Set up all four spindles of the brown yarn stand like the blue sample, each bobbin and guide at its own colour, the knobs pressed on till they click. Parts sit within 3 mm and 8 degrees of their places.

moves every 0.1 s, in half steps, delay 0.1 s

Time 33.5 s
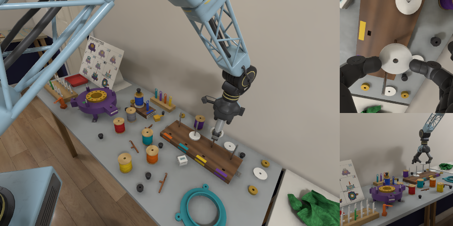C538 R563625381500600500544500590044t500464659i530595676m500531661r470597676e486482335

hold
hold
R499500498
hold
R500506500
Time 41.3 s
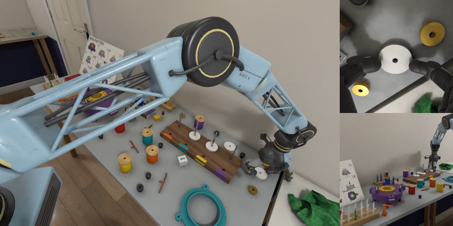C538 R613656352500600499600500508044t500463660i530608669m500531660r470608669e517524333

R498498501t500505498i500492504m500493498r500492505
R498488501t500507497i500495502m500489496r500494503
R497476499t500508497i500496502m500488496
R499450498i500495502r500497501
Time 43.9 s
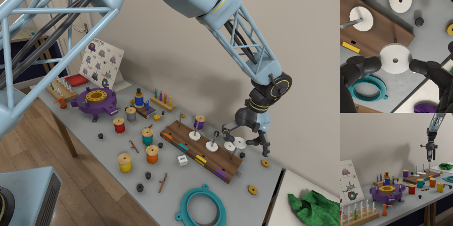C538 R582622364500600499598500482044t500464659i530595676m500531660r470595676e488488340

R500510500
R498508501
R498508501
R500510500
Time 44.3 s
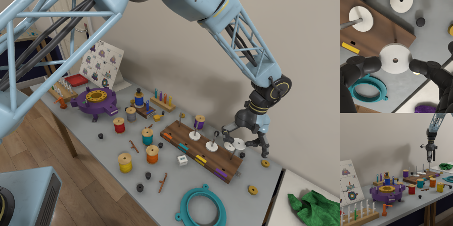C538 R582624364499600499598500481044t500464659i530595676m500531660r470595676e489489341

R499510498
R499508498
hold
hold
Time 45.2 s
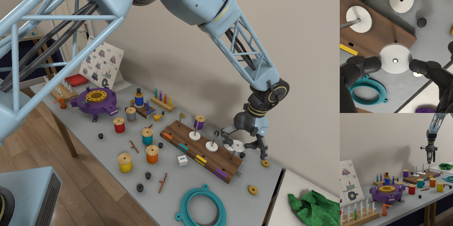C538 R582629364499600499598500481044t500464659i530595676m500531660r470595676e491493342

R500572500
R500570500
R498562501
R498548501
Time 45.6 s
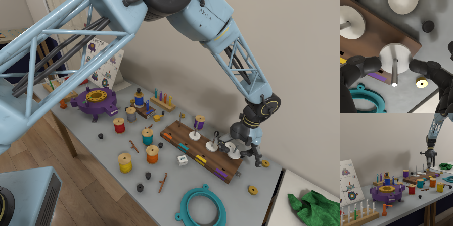C538 R582642364499600499598501482044t500464659i530595676m500531660r470595676e494499344

R500532500
R500518500
R500508500
hold
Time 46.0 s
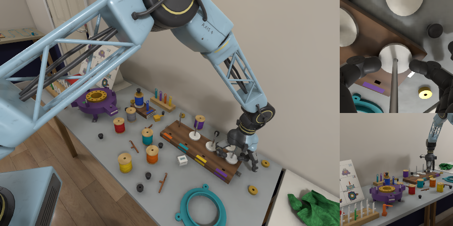C538 R582649364499600499598501481044t500464659i530595676m500531660r470595676e497503345

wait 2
R500498500t500504499m500493498
R500496500t500501500m500499500
Rt500499501m500501500
R500494500
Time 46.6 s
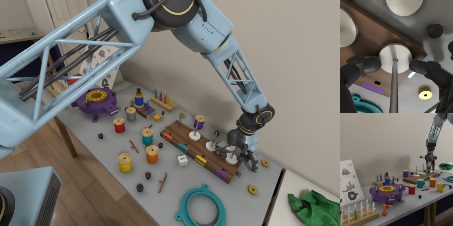C538 R582649364499600499598500482044t500463659i530595676m500531661r470595676e497503345

Rt500499502m500502500
R500496500t500495507i500513493m500507505r500513493
R498496501t500497505i500520489r500517491
R500494500t500499501i500520488r500517490
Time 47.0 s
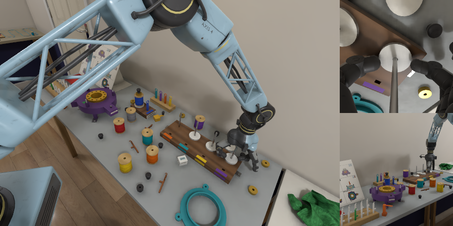C538 R582649365499600499598500482051t500460663i530601673m500535663r470601674e497503345

R499486498t500501497i500517488r500515490
R499476498i500511491r500511492
R499454498i500508493r500510491
R500434500t500499500r500506494
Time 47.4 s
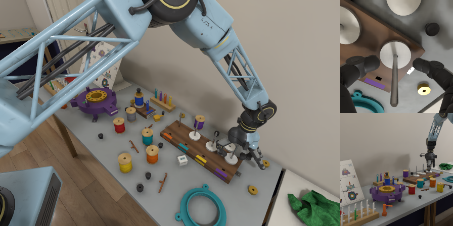C538 R582645364499600499598500482054t500461663i530621660m500538666r470620661e496501344

R500416500r500505496
R498406501501500502500i500501499
R500410500
R502420499i500501500r500505496
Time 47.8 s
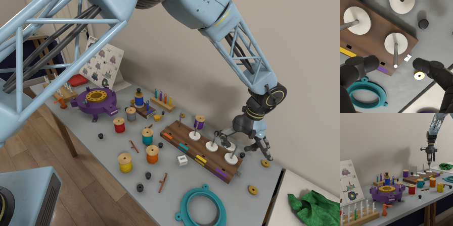C538 R582626364499600500598501481055t500459663i530624657m500538666r470622659e489490340

R500438500
R498450501r500502498
R497468499
R500478500
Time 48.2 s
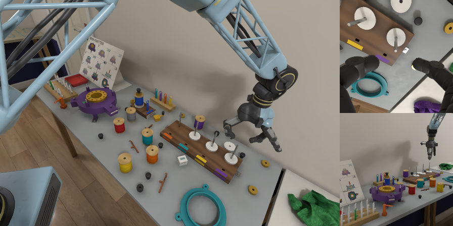C538 R582616364499600500598501481055t500459663i530625657m500538666r470625657e487486339

hold
hold
hold
hold
Rt500493509i500495504m500491504r500494505
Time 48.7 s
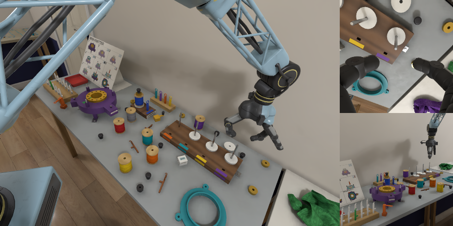C538 R582614364499600500598501481055t500460663i530625657m500538666r470625657e486485338

Rt500514507i500486511r500482513
Rt500515507i500480515m500491504r500480515
Rt500520503i500481513m500491504r500479513
Rt500516501i500478512m500491503r500478512
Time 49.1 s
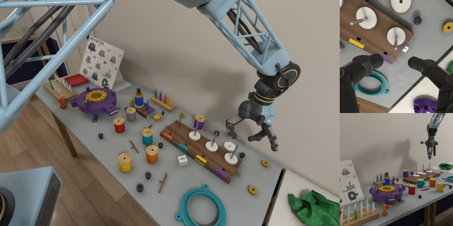C538 R582614364499600500598501481038t500468671i530610668m500530670r470609669e486485338

Rt500510501i500478511m500491503r500478510
Rt500504502i500477510m500492503r500477509
Rt500498503i500477508m500497503r500477507
Ri500476507m500501504r500476506
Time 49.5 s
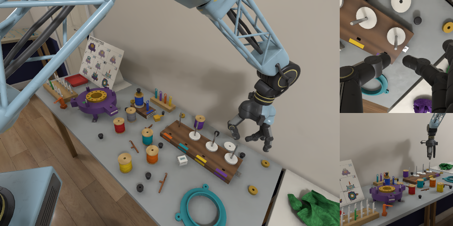C538 R582614364499600500598501481019t500478674i530584682m500520674r470582681e486485338

Ri500477505m500503503r500476504
Ri500481503r500477503
Ri500487501r500483501
R500496500i500491500r500487499
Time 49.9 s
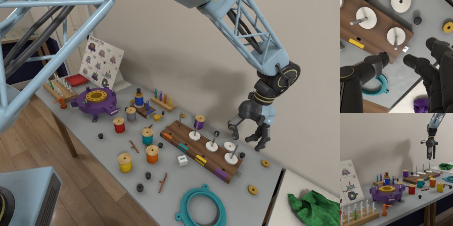C538 R582614364499600500598501481024t500475676i530556688m500523678r470552687e486485338

R498488501i500493499r500491499
R492478505500498500500i500493499r500492498
R470474519499492498500i500493499r500493498
R446476534499484498500i500493498r500493498
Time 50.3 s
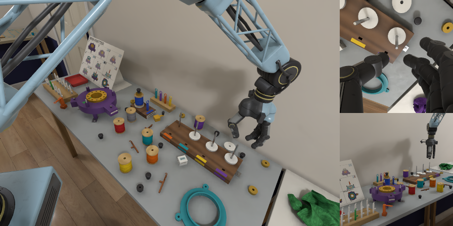C538 R580611366499600499599501484024t500475676i530548687m500523678r470541685e483482338

R423490554499478498500i500493498r500493497
R410504564499474498500i500493498r500493497
R404514573500470500500i500493498r500494497
R403514575502470499500i500493497r500494497
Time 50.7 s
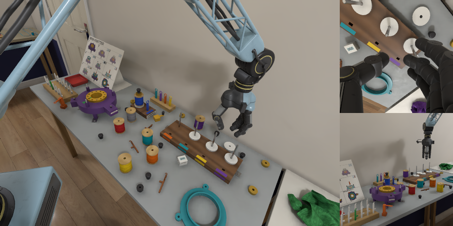C538 R565610376501600499600499499025t500475676i530540684m500523678r470533682e475478340

R408512575501472497500i500493497r500494497
R410514578499472498500i500493497
R413514583500470500500i500493497
R417514586500470500500i500494497
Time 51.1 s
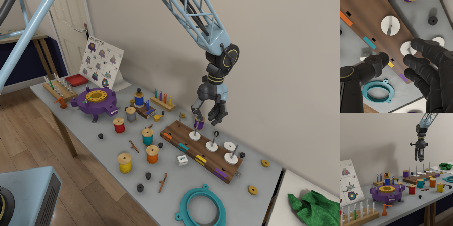C538 R546613392502600499598498519025t500475676i530531681m500523678r470527679e465474344

R421512588502472499500
R424514593502472499500
R429514597502472499500
R434514598502472499500
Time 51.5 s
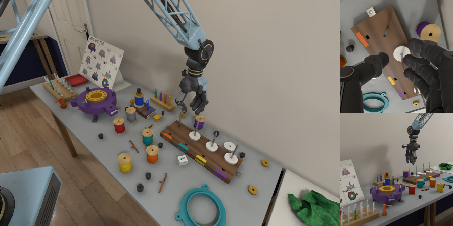C538 R529616413503600501591497541025t500475676i530527678m500523678r470527678e457476352

R436512602502472499500
R442512603502472499500
R446512605502472499500
R447514607502474499500
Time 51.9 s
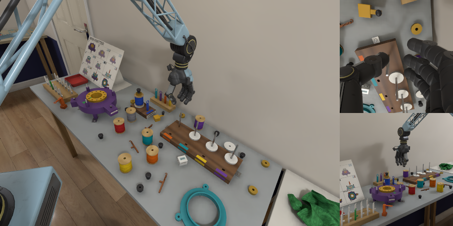C538 R517619434503600502581496558025t500475676i530526678m500523678r470526678e453482360

R451512606503474498500
R454510603503474498500
R462510593502478499500
R466510581502482499500
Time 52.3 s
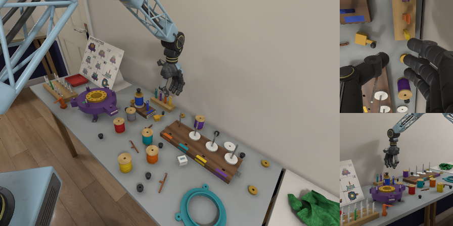C538 R508621452504600503571495570025t500475676i530526678m500523678r470526678e451489367

R474514564502486499500
R479514546502488499500
R488516526
R496514512503496501500
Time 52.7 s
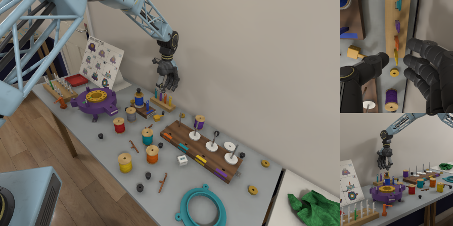C538 R503624465504600504564495577025t500475676i530526678m500523678r470526678e450497373

R499510503
hold
R500500500
hold
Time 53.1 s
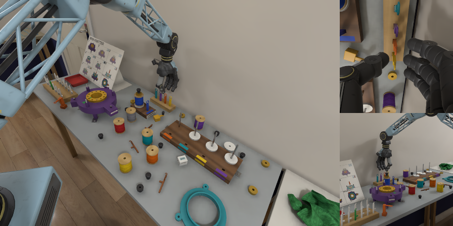C538 R503625465504600504563494578025t500475676i530526678m500523678r470526678e450499374

hold
hold
R497506499
R497514499500502500500
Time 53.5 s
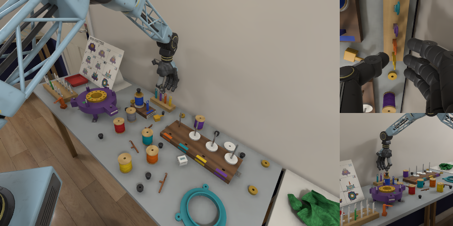C538 R503626465504600505563494577025t500475676i530526678m500523678r470526678e450499374

R497528499
R498538501
R500544500
R500544500
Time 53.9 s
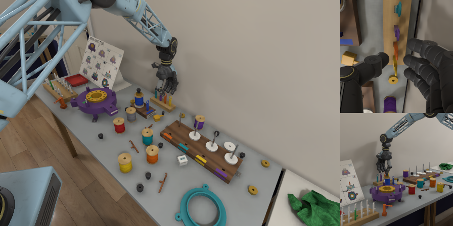C538 R503633465504600504564494577025t500475676i530526678m500523678r470526678e451502376

R499538498
R500530500
R500520500
R500512500
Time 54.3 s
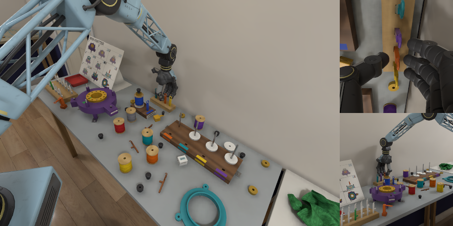C538 R503639465504600504564494577025t500475676i530526678m500523678r470526678e451505378

R500504500
hold
hold
Rt500514496m500490496
hold
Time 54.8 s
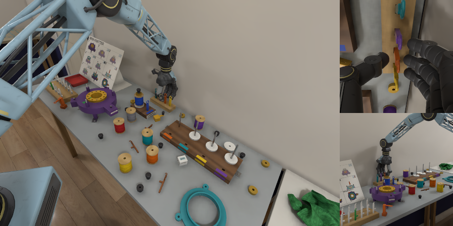C538 R503640465504600505564494577024t500475676i530526678m500523678r470526678e452506378

Rt500514496m500490496
Rt500512497m500491497
Rt500511497m500490496
Rt500510498
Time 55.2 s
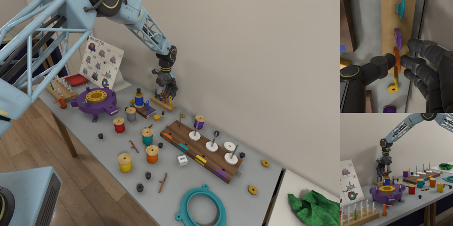C538 R503640465504600505564494577004t500488673i530526678m500515675r470526678e452506378

Rt500510498
Rt500510498
Rt500511497
hold
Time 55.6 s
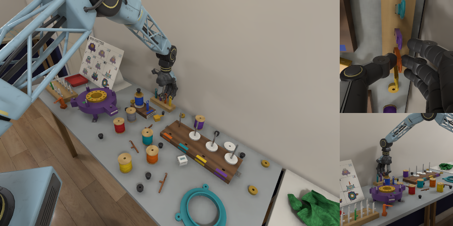C538 R503640465504600505564494577003t500490674i530526678m500516675r470526678e452506378

hold
R500490500
R499474498
R499446498
